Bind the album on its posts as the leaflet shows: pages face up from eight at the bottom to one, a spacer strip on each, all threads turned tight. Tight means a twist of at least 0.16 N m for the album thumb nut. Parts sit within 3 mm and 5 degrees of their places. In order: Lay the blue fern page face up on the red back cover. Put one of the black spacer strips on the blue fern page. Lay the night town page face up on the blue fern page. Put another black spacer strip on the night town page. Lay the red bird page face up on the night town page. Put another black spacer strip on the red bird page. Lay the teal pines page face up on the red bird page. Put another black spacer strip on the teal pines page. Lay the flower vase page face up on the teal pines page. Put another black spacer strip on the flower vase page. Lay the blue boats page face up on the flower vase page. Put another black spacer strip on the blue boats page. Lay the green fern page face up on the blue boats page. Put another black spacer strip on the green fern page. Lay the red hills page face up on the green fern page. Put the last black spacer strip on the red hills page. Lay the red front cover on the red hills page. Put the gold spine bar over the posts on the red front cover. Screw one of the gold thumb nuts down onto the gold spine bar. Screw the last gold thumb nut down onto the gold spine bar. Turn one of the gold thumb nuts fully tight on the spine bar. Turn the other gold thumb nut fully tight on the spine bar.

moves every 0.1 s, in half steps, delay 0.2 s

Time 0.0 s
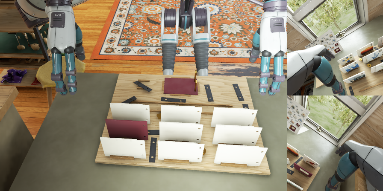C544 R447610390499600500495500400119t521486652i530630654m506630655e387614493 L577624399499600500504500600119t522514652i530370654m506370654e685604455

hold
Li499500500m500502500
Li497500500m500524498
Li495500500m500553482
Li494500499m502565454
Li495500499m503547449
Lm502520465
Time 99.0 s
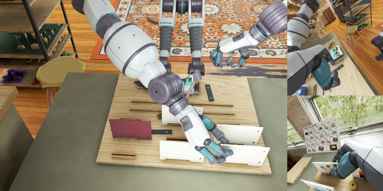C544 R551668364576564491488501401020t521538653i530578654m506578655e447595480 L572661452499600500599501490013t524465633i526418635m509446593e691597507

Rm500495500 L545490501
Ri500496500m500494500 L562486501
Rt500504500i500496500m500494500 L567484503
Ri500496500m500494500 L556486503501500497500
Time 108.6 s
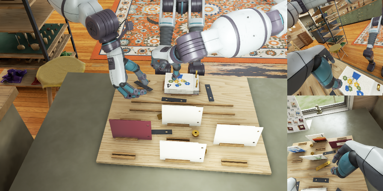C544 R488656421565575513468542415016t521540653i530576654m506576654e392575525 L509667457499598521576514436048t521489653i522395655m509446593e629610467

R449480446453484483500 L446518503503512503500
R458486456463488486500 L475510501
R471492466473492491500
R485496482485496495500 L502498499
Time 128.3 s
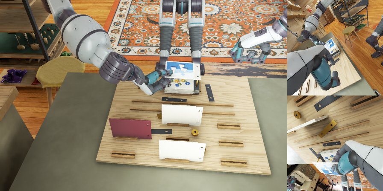C544 R515667449584506555492600502000t522548653i530568655m506569654e405606509 L590657452499600500599501488013t524466633i526418635m509446593e698584518

hold
R500506500497502499500
R498514501
R498516501498502501500
R500514500
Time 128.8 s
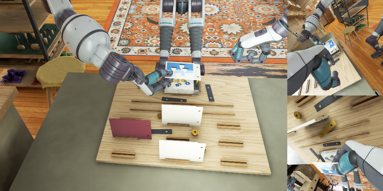C544 R515668449584506554492600501000t522548653i530568655m506569654e404606509 L590657452499600500599501488013t524466633i526418635m509446593e698584518

R501512502
R501510502t500513496
R500508500501500504500
R500504500500500506500
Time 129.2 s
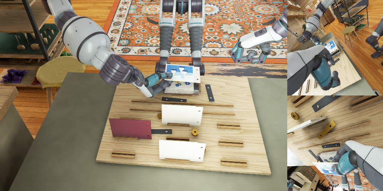C544 R514671450584507554492600500000t522548653i530568655m506569654e404608510 L589657452499600500599501488013t524466633i526418635m509446593e698584518

R502500499499500504500
hold
hold
hold
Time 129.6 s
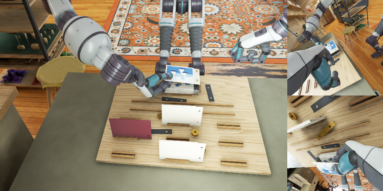C544 R515672450584509554489599500000t521548653i530568654m506569654e405607509 L590657452499600500599501488013t524466633i526418635m509446593e698584518

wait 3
R500500500502500506500
R502500499504500511500
R504500499505500513500
R504500499504500516500
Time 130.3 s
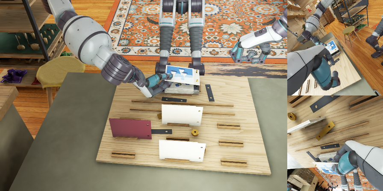C544 R515672449584511554486599501000t521548653i530568654m506569654e405607509 L589657452499600500599501488013t524466633i526418635m509446593e698584518

R504500499504500516500
R504498499505500513500
R502500499505500513500
R502502499502500512500e514480484
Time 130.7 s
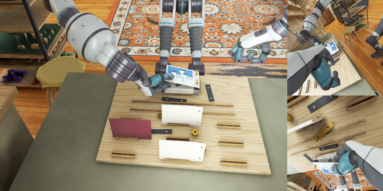C544 R515672449582519554475597504000t521548653i530568654m506569654e407603506 L589657452499600500599501488013t524466633i526418635m509446593e698584518

hold
R502498499501500502500
hold
hold
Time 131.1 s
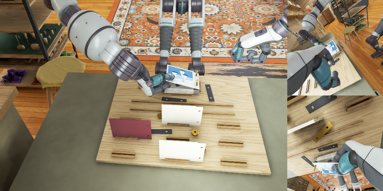C544 R516672449581523554469595506000t521548653i530568654m506569654e409600503 L590657452499600500599501488013t524466633i526418635m509446593e698584518

R501500502494498502500t501510497i500493498m500496498 L480516490500496500500
R501498502486496503500t500504499i500498499m500499499 L459532481500494500500
R501498502484496504500t500499500i500501500m500501500 L440548471500492500500
R501500502482496504500 L428556465500488500500
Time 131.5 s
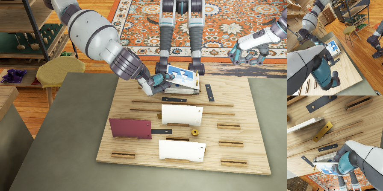C544 R516672449580525554468595503001t521548653i530568655m506569654e409599503 L587659451499600500600501490013t524466633i526418635m509446593e697584516

R501500502482496504500t500499500m500501500 L421562463497488499500
R501498504482496504500t500499500i500501500m500501500 L421560463498488501500e441510432
R501498504481496505500t500497500i500503500m500503500 L426556465498488501500e444508439
R501498504481496505500t500493500i500506500m500506500 L432552469498488501500e447514447
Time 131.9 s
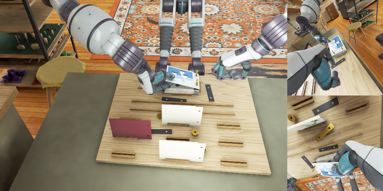C544 R516673450578534553465593490004t521546653i530570655m506571654e407597505 L571672443500600501600500498013t524466633i526418635m509446593e687587503

R501500504482496509500t500494500i500506499m500504500 L446542475498492501500e458512460
R501502502482496515500 L463530481496494501500e466506470
R502502499482498521500i500501500m500504501 L481516490e484502486
R502504499481500524500 L494504496498498501500e497502497
